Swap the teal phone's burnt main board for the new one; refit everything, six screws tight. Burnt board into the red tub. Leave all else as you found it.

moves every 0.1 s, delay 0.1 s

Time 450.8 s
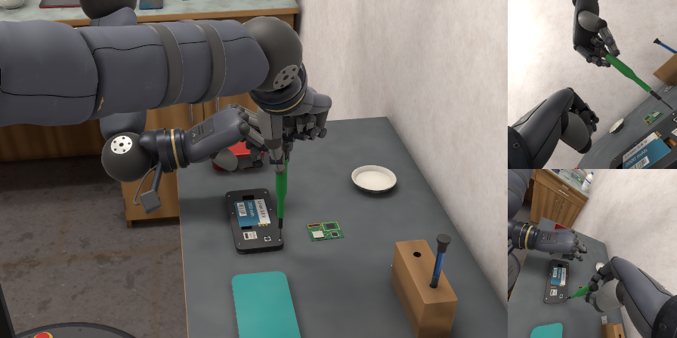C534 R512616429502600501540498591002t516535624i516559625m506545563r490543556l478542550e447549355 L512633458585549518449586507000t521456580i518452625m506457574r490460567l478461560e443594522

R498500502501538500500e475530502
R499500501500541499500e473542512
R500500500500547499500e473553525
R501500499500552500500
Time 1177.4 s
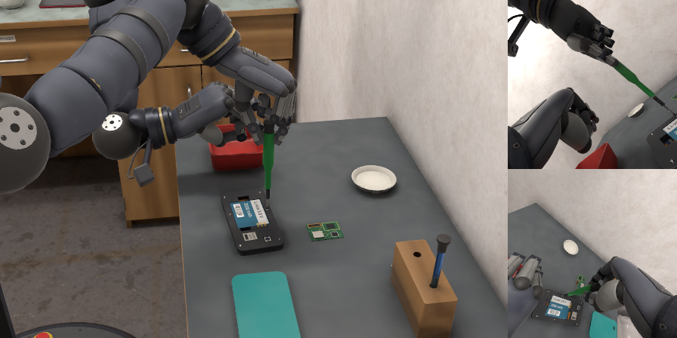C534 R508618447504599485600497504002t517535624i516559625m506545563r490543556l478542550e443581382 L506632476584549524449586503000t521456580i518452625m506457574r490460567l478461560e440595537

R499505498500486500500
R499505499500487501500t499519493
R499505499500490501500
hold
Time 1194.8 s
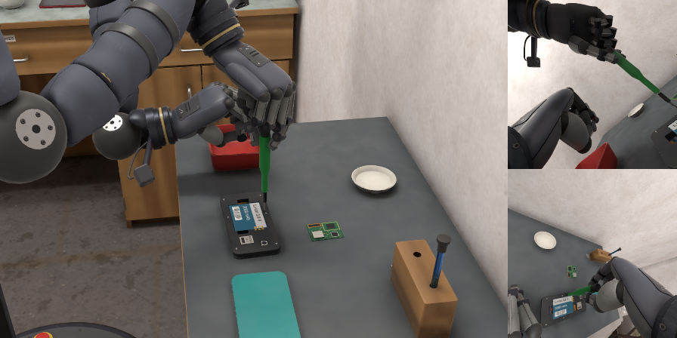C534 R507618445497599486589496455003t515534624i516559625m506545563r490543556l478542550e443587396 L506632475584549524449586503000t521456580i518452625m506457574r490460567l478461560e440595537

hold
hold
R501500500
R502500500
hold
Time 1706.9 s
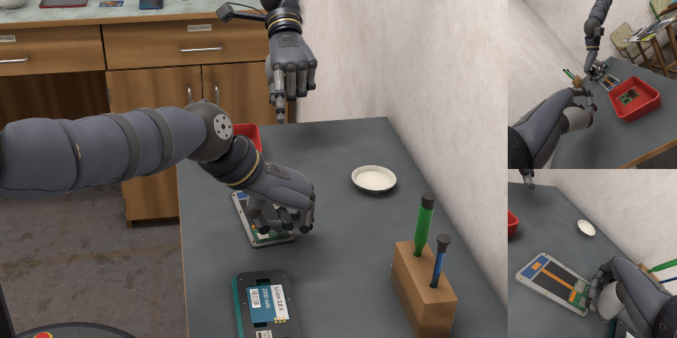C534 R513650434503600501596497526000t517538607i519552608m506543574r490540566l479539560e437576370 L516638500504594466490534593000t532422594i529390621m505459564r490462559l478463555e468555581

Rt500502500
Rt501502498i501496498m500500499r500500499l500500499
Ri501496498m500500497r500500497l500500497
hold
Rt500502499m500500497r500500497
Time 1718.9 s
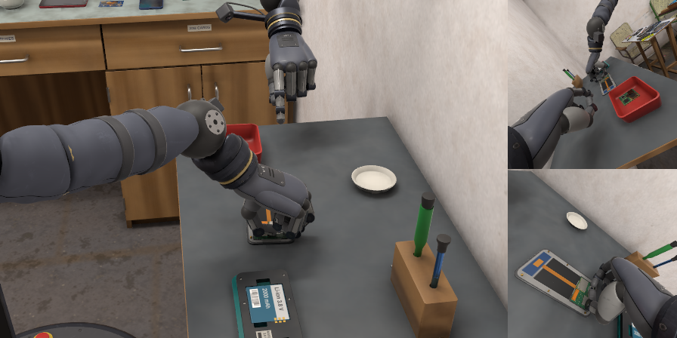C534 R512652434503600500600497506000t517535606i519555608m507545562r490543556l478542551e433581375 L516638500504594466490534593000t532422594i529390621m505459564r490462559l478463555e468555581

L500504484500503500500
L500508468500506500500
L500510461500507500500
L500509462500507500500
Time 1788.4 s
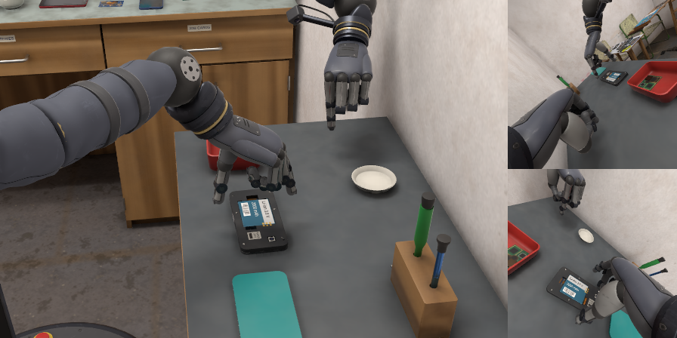C534 R503638441500600500599500514065t515493624i517602625m506544582r490540566l479539560e434578371 L536638490493594466519534592000t521456581i517452624m506456574r490460566l477462560e484560544

Rm500500496
hold
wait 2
Le496506501
hold
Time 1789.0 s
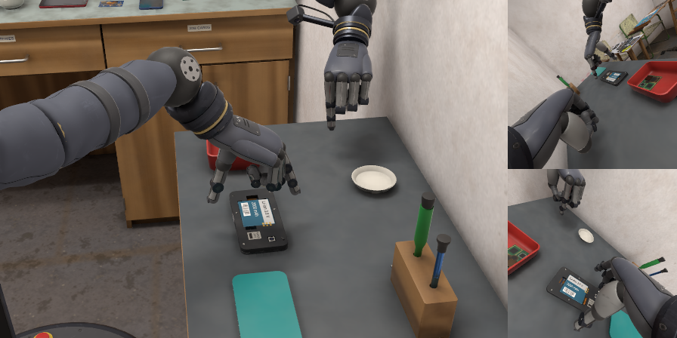C534 R503638441500600500599500514072t515487623i515605624m506543574r490540566l479539560e434578371 L536638490494594466519534592000t521456581i517452624m506456574r490460566l477462560e483560544

Le495508500
hold
Le495508498
Rt500503501i500497501
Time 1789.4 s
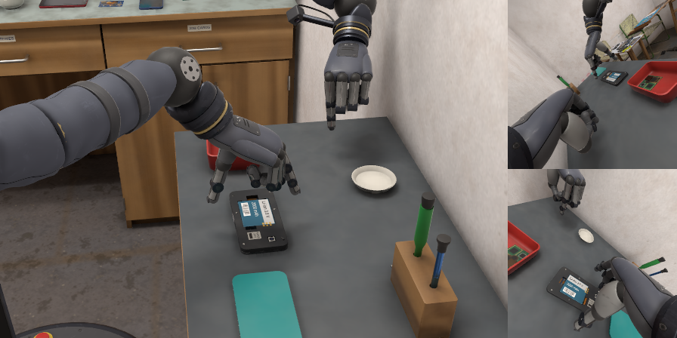C534 R503638441500600500599500514072t515487623i515605624m506543574r490540566l479539560e434578371 L536638490493594466519534592000t521456581i517452624m506456574r490460566l477462560e482563544

R501488497t500514502i500486502 L499497501e494506504
R503469493t500516501i500484501 L498491503
R506457490i500487500 L496488504
R507454488t500509500i500490500 L495488504
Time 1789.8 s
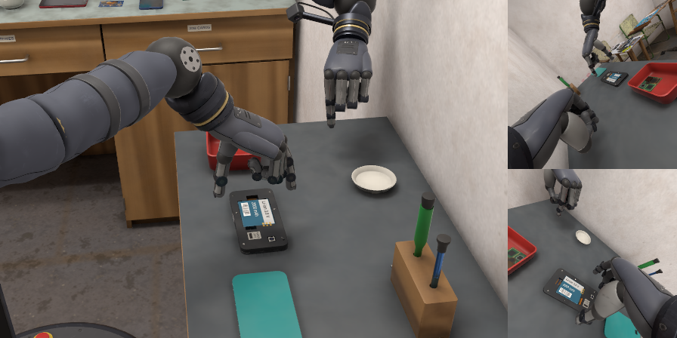C534 R504629439500600500599500514051t515501625i515591626m506543574r490540566l479539560e435574367 L536635491494594466519534592000t521456581i517452624m506456574r490460566l477462560e479565549

R513458485500499501500t500513500i500487500 L495488503499497499500
R521464481t500514500i500487500 L494486500498494498500
R529472478500499500500i500488500e513478489 L492488498497490496500
R535481477501498500500t500509500i500495500 L491492495496486495500
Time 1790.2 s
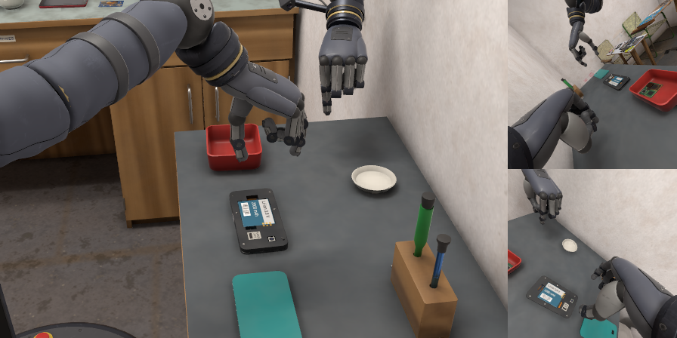C534 R511612432500600500599500515030t515515624i515577625m506543574r490540566l479539560e440566362 L534630492498594465514535593000t521456581i517452624m506456574r490460566l477462560e473566562

R538488476501498500500t500498500i500499500 L491496493496484494500
R539492475500498500500t501506499i501491498m500500499r500501499l500500499 L492496491495483493500
R540494475500498500500t500502500i499498500m500501500r500501500l500499500 L492497491495483493500
R541494475501498500500t500507499i500494499m500500499r500500499l500500499 L492498491495483494500
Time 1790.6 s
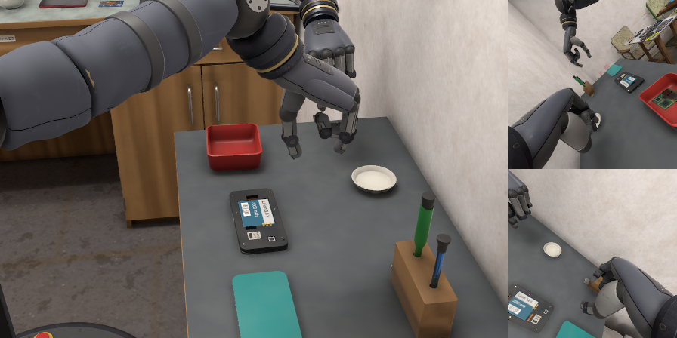C534 R525608423500600500598500518025t515518624i516572625m506543574r490540566l479539560e444561361 L531628489513591461498540592000t521456581i517452624m506456574r490460566l477462560e465568571

R540494475501498500500t501517497i501486497m500500497r500500498l500500498 L493498491495483494500
R540494475500498499500t500501500i500502500m500500501r499500500l500501500 L493498491495484493500
R539496476500498499500t500497501l500500501 L492498491496484493500
R536500477500498500500m500500502r500500502 L492498491496483493500
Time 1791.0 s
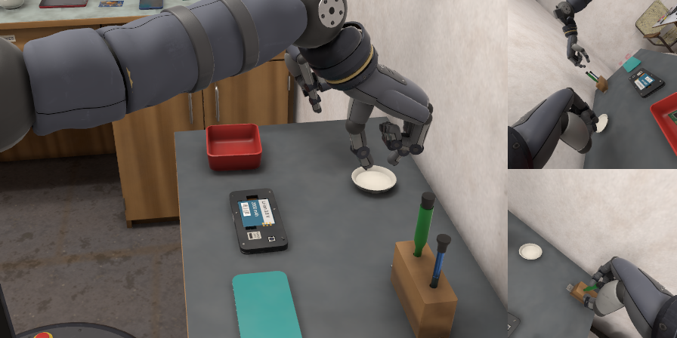C534 R542605412499600501598500521006t516531623i516561623m506543572r490540564l479539558e451557363 L528627485531586460480547586000t521456581i517452624m506456574r490460566l477462560e456571577

R526508484 L493497489495483493500
R513517493 L493497490495483493500
R503517498 L494497491495483493500
R499509500500500499500 L493499492496483493500e500508492
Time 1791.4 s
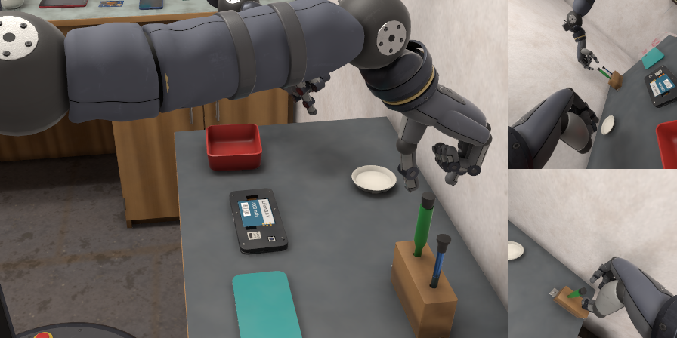C534 R554608405499600502597501523019t515523624i515571625m506544574r490540566l478539560e457556368 L526625481548580464464555575000t521456581i517452624m506456574r490460566l477462560e458567580

L492498490496483493500e495515488
L492498490496483493500e492519485
L494498490496483494500
L494498490496483494500
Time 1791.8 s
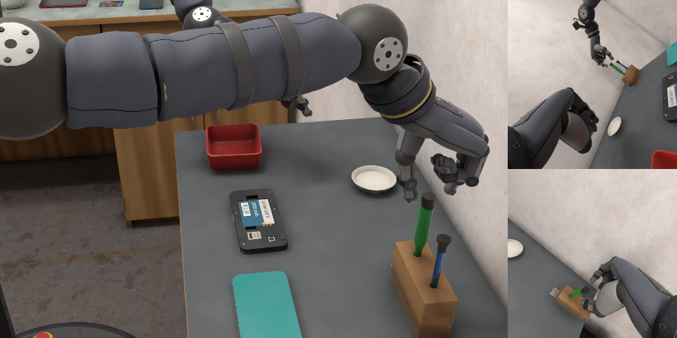C534 R553610405500600502597500523020t515523624i515571625m506543574r490540566l478539560e456557368 L523624477565571475452565559000t521456581i517452624m506456574r490460566l477462560e456575573

L494498490496483493500
L493499490496483493500
L493498490495483493500
L493498489495484493500
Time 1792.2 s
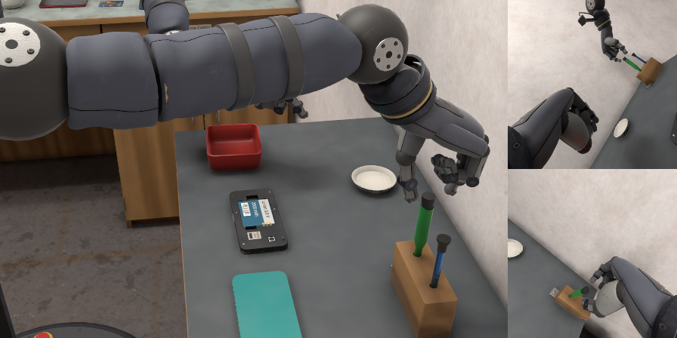C534 R554611405500600502597500523020t515523624i515571625m506543574r490540566l478539560e456557368 L520623473576564488445573541000t521456581i517452624m506456574r490460566l477462560e450585562

L494498489496484493500
L494499488496483493500
L494500487496483494500e492514459
L493502486496483494500e496510457
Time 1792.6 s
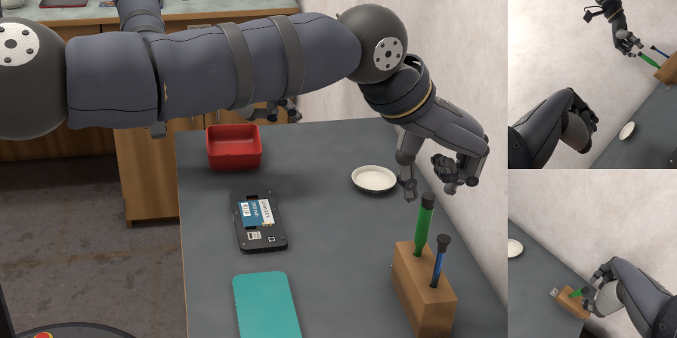C534 R554611405500600502597500523020t515523624i515571625m506543574r490540566l478539560e456557368 L518622470583556502445580525000t521456581i517452624m506456574r490460566l477462560e445591551

L493504483496485494500e497507455
L492508481497488495500e495505455
L493512480498492497500
L493515481
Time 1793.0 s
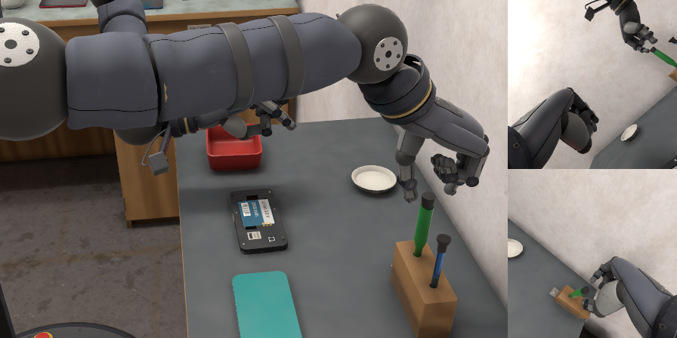C534 R554611405500600502597500523020t515523624i515571625m506543574r490540566l478539560e456557368 L515625462585549518449586507000t521456581i517452624m506456574r490460566l477462560e442595528

L495511487
L498505495
hold
hold
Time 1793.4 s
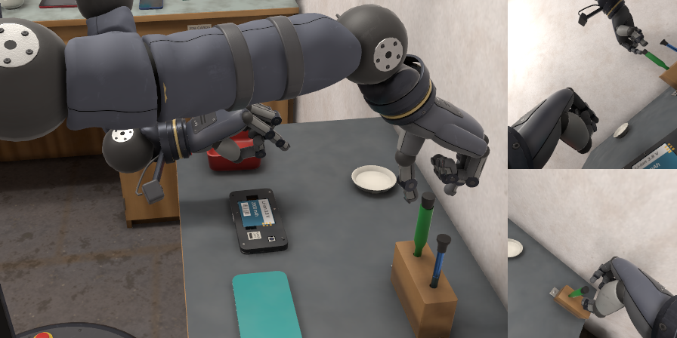C534 R554611405500600502597500523020t515523624i515571625m506543574r490540566l478539560e456557368 L513628458585549519449586506000t521456581i517452624m506456574r490460566l477462560e441595523

R500501500
R500505501
R500510502501500500500
R500513502
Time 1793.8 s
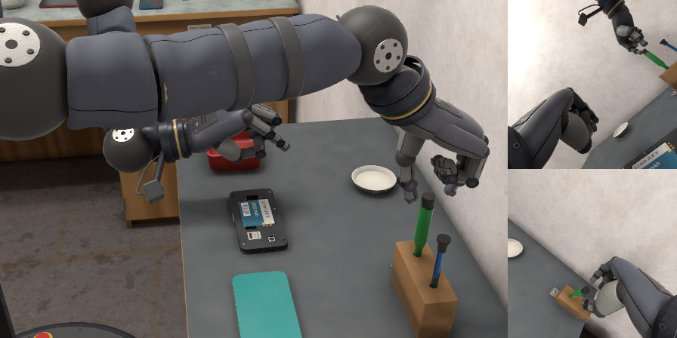C534 R554611405500600502597500523020t515523624i515571625m506543574r490540566l478539560e456558368 L513628458585549519449586506000t521456581i517452624m506456574r490460566l477462560e441595523

R500512502
R499511501
R499509501
R500505501
